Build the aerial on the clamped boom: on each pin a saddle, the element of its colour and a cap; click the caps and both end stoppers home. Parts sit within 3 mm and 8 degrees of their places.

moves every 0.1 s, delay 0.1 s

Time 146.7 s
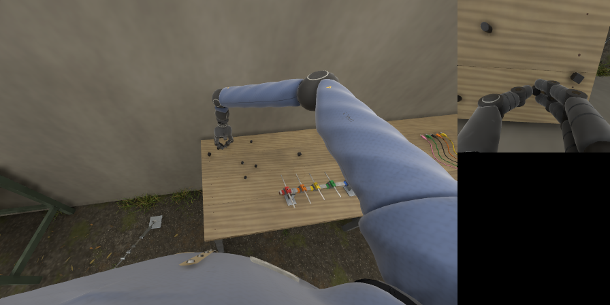C551 R491698419500600501402500481003t500487676i515511678m485514679e569568361

R546485452498472500500
R545485452498472499500
R545485452498473499500e551476485
R545485452498473500500e550475482
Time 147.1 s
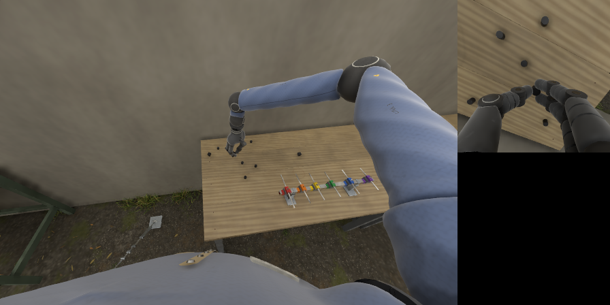C551 R510691400500600501417501445003t500487676i515511678m485514679e595557357

R546485452498472500500e548476480
R545485452499472499500e547477478
R545485452499473499500e546479476
R545486452499473499500e546481473
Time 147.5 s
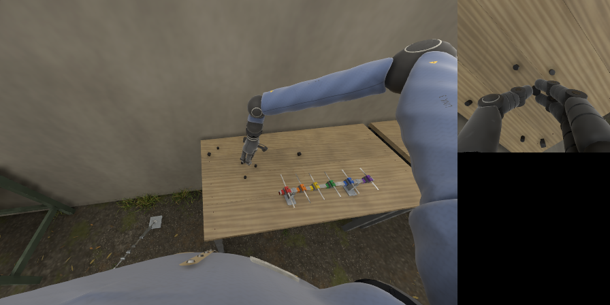C551 R529685380500600502445501417003t500487676i515511678m485514679e616545348

R545485453499473499500e547481470
R545485453498473499500e545483468
R545485453498473499500e545483465
R545486453499473499500e546485461
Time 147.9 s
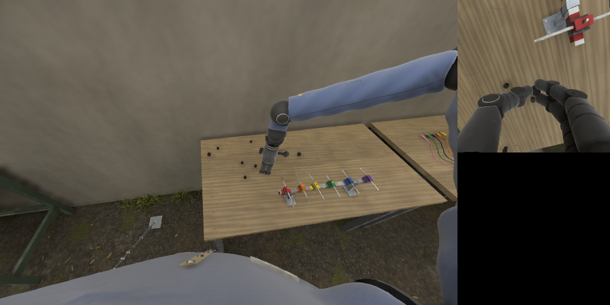C551 R549679361500600501481501402003t500487676i515511678m485514679e635537336

R542485454499476500500e545487458
R540486457499481499500e543494458
R532490466499488499500e540510461
R522495476e533516468
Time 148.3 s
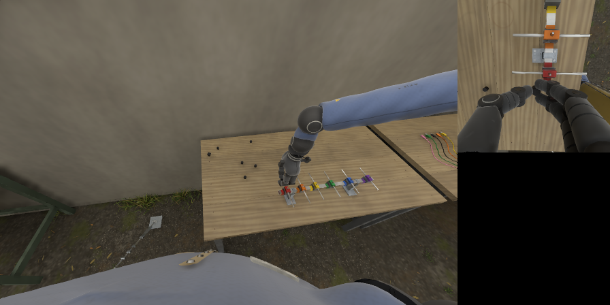C551 R566674343500600501512501401003t500487676i515511678m485514679e654532319

R514502485499498499500
R507505492
R502507496
R499506499
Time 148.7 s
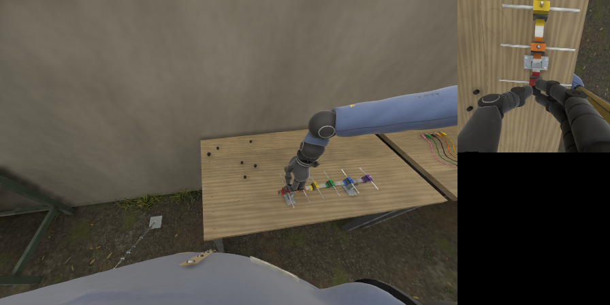C551 R572675337500600500515500401003t500487676i515511678m485514679e662536311

R499504499
R499502499
hold
hold
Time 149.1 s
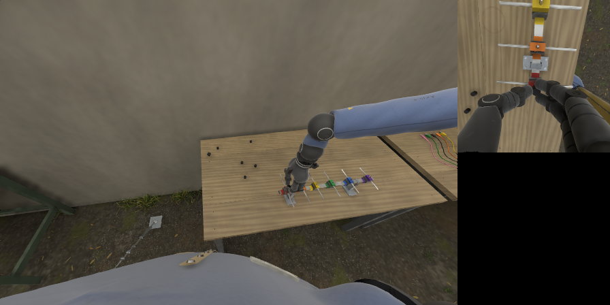C551 R572677337500600500515500401003t500487676i515511678m485514679e662538311

R499499499
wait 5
R497499500
hold
hold
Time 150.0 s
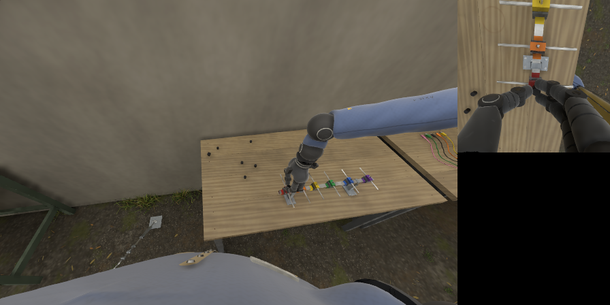C551 R572677337500600500515500401003t500487676i515511678m485514679e662538312

hold
R499499500
R499501501
R499502501
R499502500
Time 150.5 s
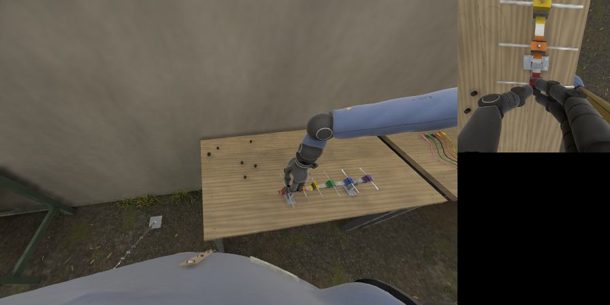C551 R572677338500600500515500401003t500487676i515511678m485514679e662538312

R499502499t500508497i500496498m500490495
R499503499
R499503499
R499504499e505511496
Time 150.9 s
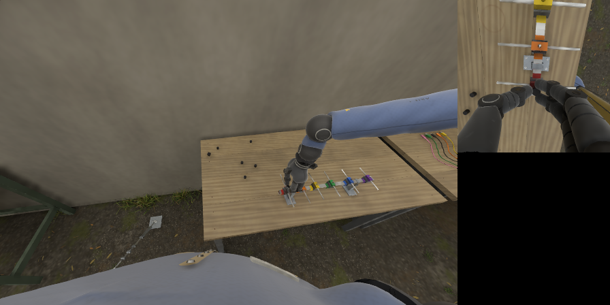C551 R572679338500600500515500401003t500487676i515511677m485514678e662540312

R499504499e505513496
R499498499e503499497
R499498499i500498500m500492498e500496499
hold
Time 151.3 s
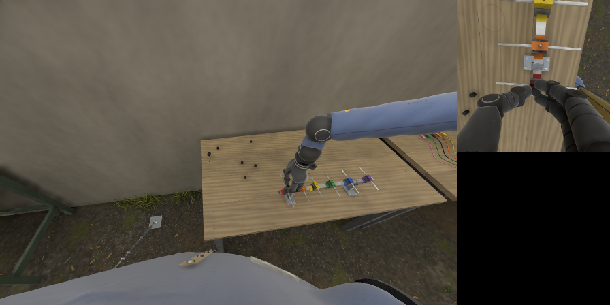C551 R572679338500600500515500401003t500486677i515510677m485513677e662541312

hold
hold
hold
R499497499
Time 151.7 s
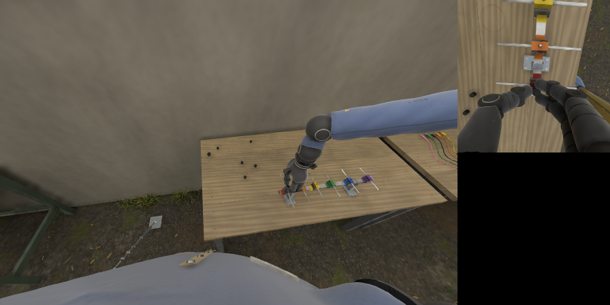C551 R572679338500600500515500401003t500486677i515511677m485513678e662540312

R499495499
R499494499
R498494499
hold
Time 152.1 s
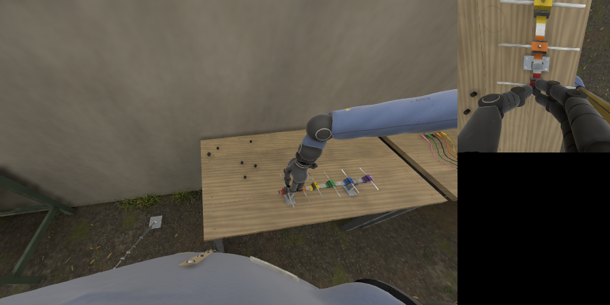C551 R572678338500600500515500401003t500487676i515511678m485514678e662540312

R498497499
R499498499
hold
hold
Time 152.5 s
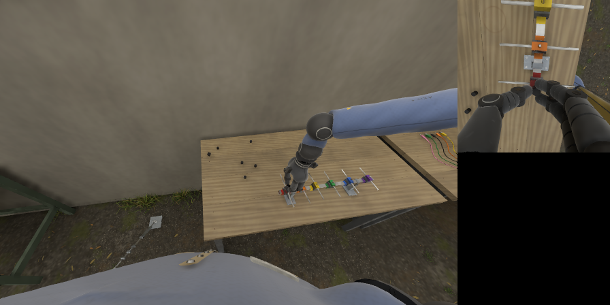C551 R572677338500600500515500401003t500487676i515511678m485514678e662539312

hold
R499500499
R500501498
R500502498
R499502498
R499502499
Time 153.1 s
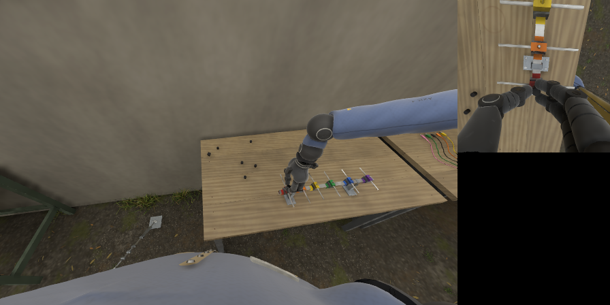C551 R572678338500600500515500401003t500487676i515511678m485514678e663540311

R499502499
R499503499
R498504499
R499503499
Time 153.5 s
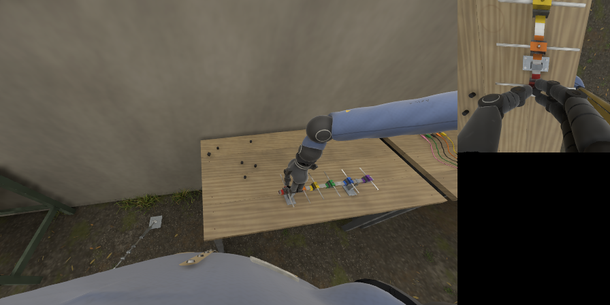C551 R572679337500600500515500401003t500487676i515511678m485514678e663541312

hold
R499499499
hold
hold
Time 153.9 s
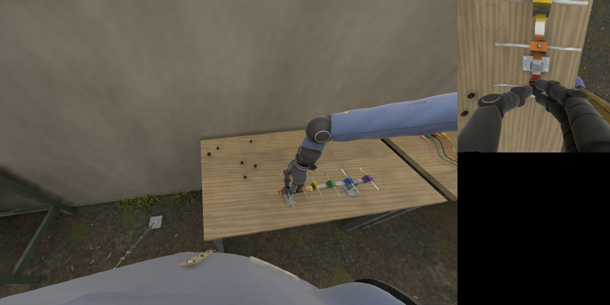C551 R572680337500600500515500401003t500487676i515511678m485514678e663542312

Rt500504498i500498499m500495498
Rt500501500i500499500m500499500
Rt500498500i500502500m500502500
Rt500497500i500503500m500503500
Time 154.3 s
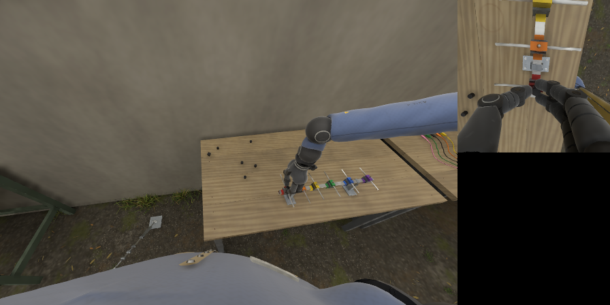C551 R572680337500600500515500401004t500486677i515511678m485514678e662542312

Rt500496500i500505500m500504500
Rt500494500i500508500m500506500
Ri500507500
Rm500502500
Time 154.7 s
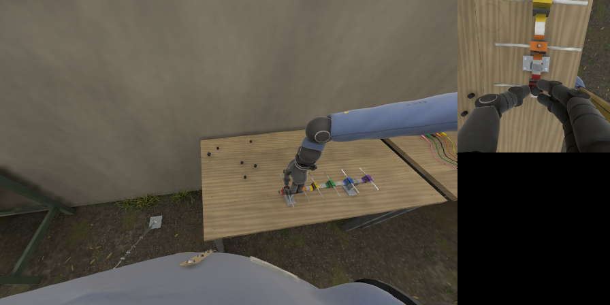C551 R572680337500600500515500401014t500481677i515516678m485519678e662542312

hold
hold
R499496498
R499491497
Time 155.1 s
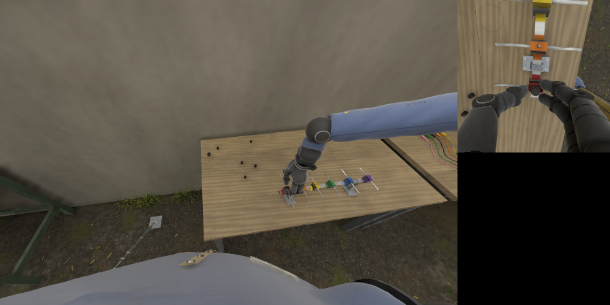C551 R572680337500600500515500401020t500478677i515521678m485521678e662542312

R499488493
R500488488
R500491485
R500495486
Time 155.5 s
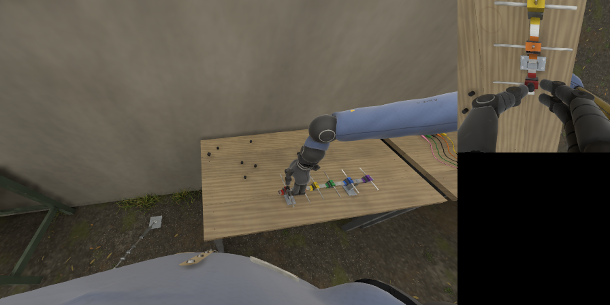C551 R573676334500600500515500401020t500478677i515521678m485521678e664540310

R500499489
R500501494
R499502498e502499498
R499502499e502499498
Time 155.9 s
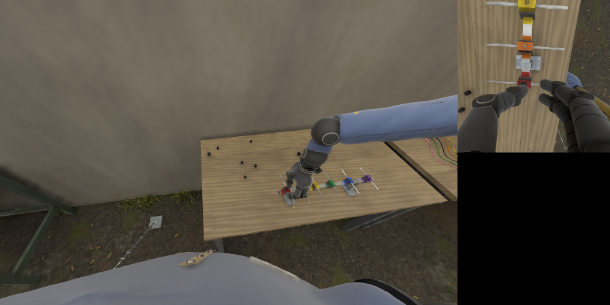C551 R573676331500600500515500401020t500478677i515521678m485521678e665540308

R498502499e502503498
R499504499
R499506499t500499500
R499508498
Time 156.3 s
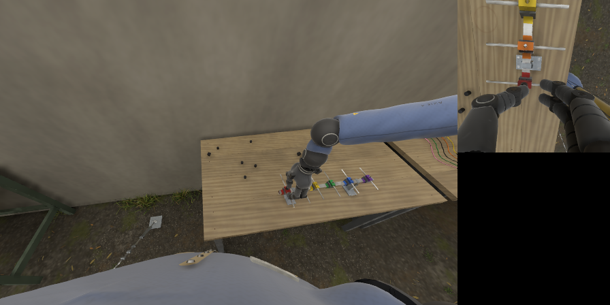C551 R573677331500600501515501401019t500480676i515521678m485521678e665540309

R499510498
R499512498t500497502
R499512497t500496503
Rt500495504
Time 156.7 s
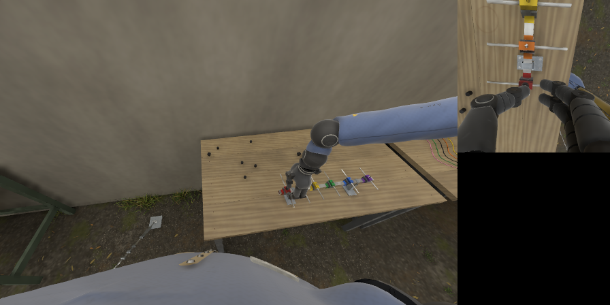C551 R573678332500600502515502401017t500482674i515521678m485521678e666541309

R499511496497500500500t500494505
Rt500493505
Rt500492505
R499507496t500491505
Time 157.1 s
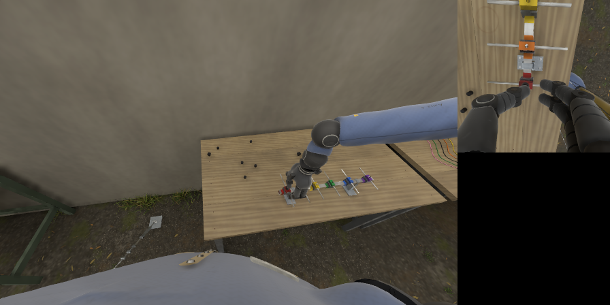C551 R573678332500600503515503401017t500481675i515521678m485521678e666541308

R499499496
R498495501t500491505
R497495510
R496499515
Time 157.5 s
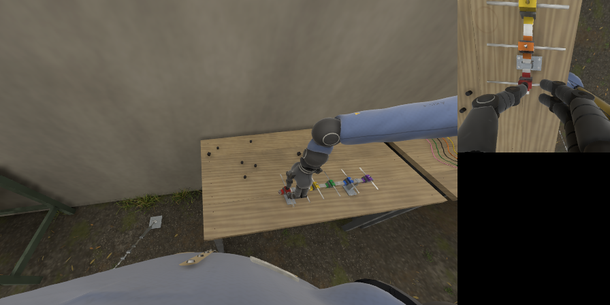C551 R573676332500600501515501401025t500474679i515521678m485521678e666540308

R496504514t500504498e496501506
R497508509t500506497e495505506
R498510505t500505497e500507502
R499508501t500510498i500496500m500494500e501507500
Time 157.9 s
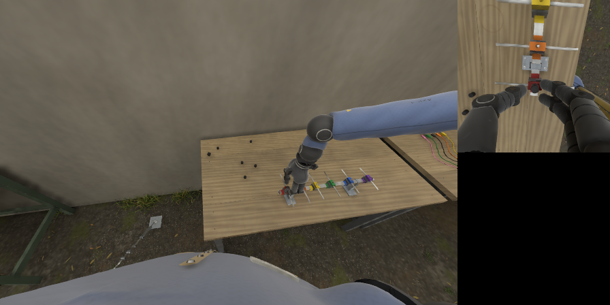C551 R572679337500600500515500401022t500476678i515521678m485521678e663540311

R499504499t500507499
R499501499t500506500i500496501m500494500
Rt500505500i500496500m500494500
Rt500501500i500495500m500499500
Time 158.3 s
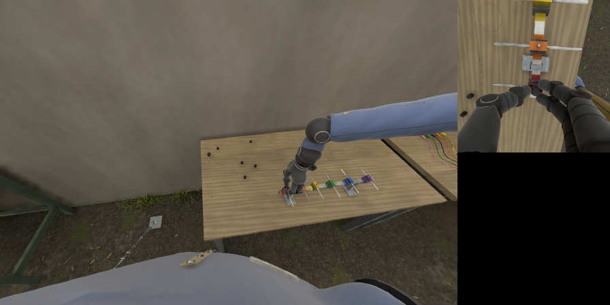C551 R572681337500600500515500401010t500484677i515517678m485515678e662542312

R499498499i500494500
R499497499t500499499i500495500m500500499
Rt500504499i500499500m500496499
Rt500509497i500498498m500493498
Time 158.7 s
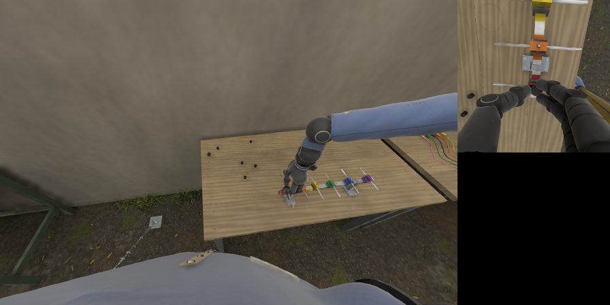C551 R572681337500600500515500401007t500484677i515512679m485515678e663542312

Rt500510496i500495497m500492497
Ri500494497m500492497
Rt500509496m500491496
Rt500510496i500494497m500490496
Rt500511495i500493497m500489496
hold
Rt500506498i500497499m500495498
Rt500500501i500501500m500501500
Rt500498500i500502500m500502500
Rt500497499i500503500m500503500
Rt500497499i500504500m500503500
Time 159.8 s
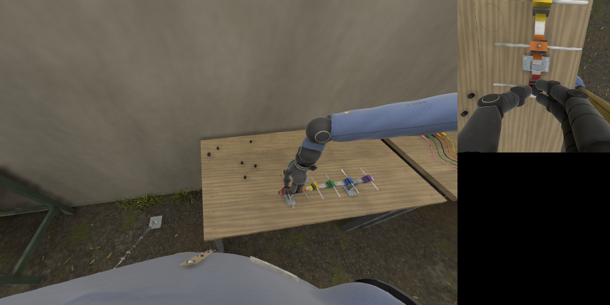C551 R572681337500600500515500401007t500485677i515512677m485516679e663542312

hold
Rt500498500m500501500
Ri500502500
R497493500t500495500i500506500m500504499
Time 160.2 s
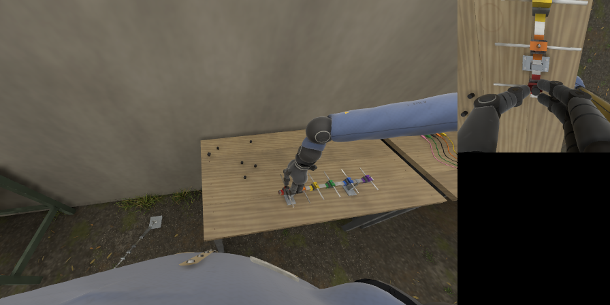C551 R572681337500600500515500401013t500481676i515516677m485518679e663542312

R496484502i500506501
R486481511m500503500
R471486527
R458496539e461496540
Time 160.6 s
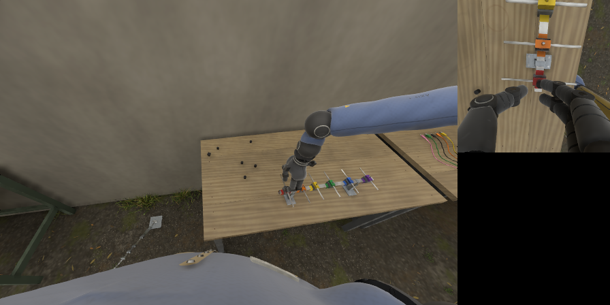C551 R568675341500600500515500401022t500477676i515522678m485522678e661539313

R453504544e454501544
R453509544e456507540
R454509544e457511536
R455510543e455512534
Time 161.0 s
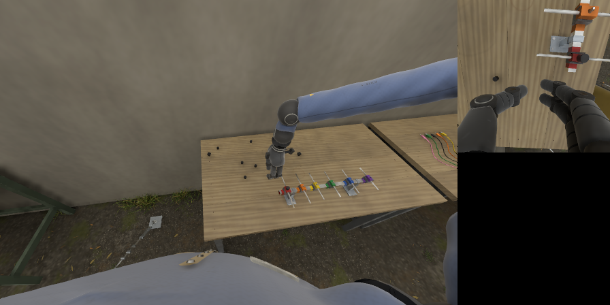C551 R547678362500600499515499401023t500477676i515522678m485522678e638539335

R455510543e456512531
R453510544e452513530
R454510543
R453510545
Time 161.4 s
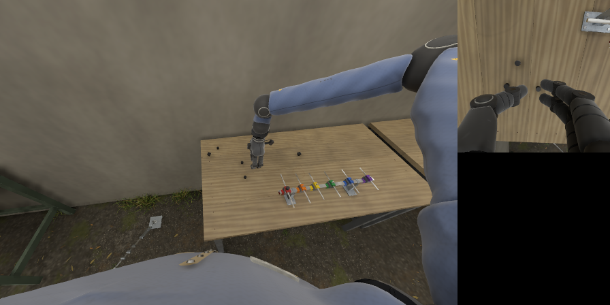C551 R530682378500600499515499401023t500477676i515522678m485522678e622543345

R454510544
R455510543e450513520
R455510543
R454510544
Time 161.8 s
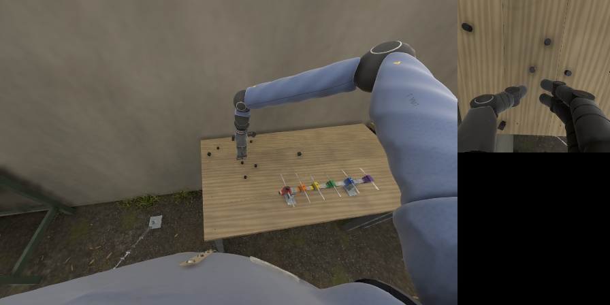C551 R511687397500600499515499401023t500477676i515522678m485522678e600548355

R454510544
R455510544
R455511544
R458510541
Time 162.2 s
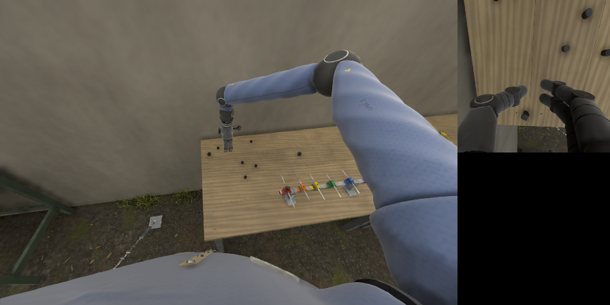C551 R492692415500600498515498401023t500477676i515522678m485522678e576555361

R465509534e445517502
R475509525e456513500
R485510515e471514499
R494512507
